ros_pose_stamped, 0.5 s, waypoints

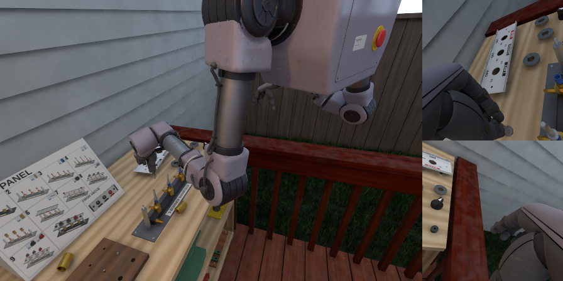R 399 -330 286, 0 0 -100, 100 0 0, 96, tips 15 -12 123, 26 105 124, 5 106 125, -16 106 122, -40 102 103. L 459 276 161, 4 -1 -100, -95 31 -4, 0, tips 15 -38 125, 21 -54 126, 5 -48 126, -12 -41 60, -27 -38 54. Base. Camera -257 527 686, 69 -53 -49, -63 -77 -4
right_pose: {position: {x: 0.3994, y: -0.3299, z: 0.2856}, orientation: {x: -0.706, y: -0.708, z: 0.002, w: 0.002}}
right_gripper: {position: 0.0960}
right_thumb: {thumb_x: 0.0150, thumb_y: -0.0121, thumb_z: 0.1231}
right_index: {index_x: 0.0259, index_y: 0.1054, index_z: 0.1244}
right_middle: {middle_x: 0.0050, middle_y: 0.1063, middle_z: 0.1253}
right_ring: {ring_x: -0.0161, ring_y: 0.1062, ring_z: 0.1217}
right_little: {little_x: -0.0397, little_y: 0.1020, little_z: 0.1032}
left_pose: {position: {x: 0.4590, y: 0.2756, z: 0.1609}, orientation: {x: -0.586, y: 0.810, z: -0.017, w: 0.015}}
left_gripper: {position: 0.0000}
left_thumb: {thumb_x: 0.0146, thumb_y: -0.0381, thumb_z: 0.1248}
left_index: {index_x: 0.0210, index_y: -0.0539, index_z: 0.1264}
left_middle: {middle_x: 0.0050, middle_y: -0.0485, middle_z: 0.1255}
left_ring: {ring_x: -0.0115, ring_y: -0.0413, ring_z: 0.0599}
left_little: {little_x: -0.0273, little_y: -0.0385, little_z: 0.0544}
base: {forward: 0.0000, left: 0.0000, turn_left: 0.000}

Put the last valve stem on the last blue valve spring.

right_pose: {position: {x: 0.3987, y: -0.3301, z: 0.2864}, orientation: {x: -0.708, y: -0.706, z: -0.001, w: 0.008}}
left_pose: {position: {x: 0.4629, y: 0.2362, z: 0.1609}, orientation: {x: -0.572, y: 0.819, z: -0.022, w: 0.016}}
left_thumb: {thumb_x: 0.0157, thumb_y: -0.0455, thumb_z: 0.1227}
left_index: {index_x: 0.0200, index_y: -0.0472, index_z: 0.1241}
left_middle: {middle_x: 0.0050, middle_y: -0.0476, middle_z: 0.1251}
left_ring: {ring_x: -0.0114, ring_y: -0.0408, ring_z: 0.0602}
left_little: {little_x: -0.0271, little_y: -0.0386, little_z: 0.0543}
base: {forward: 0.0001, left: 0.0001, turn_left: 0.000}
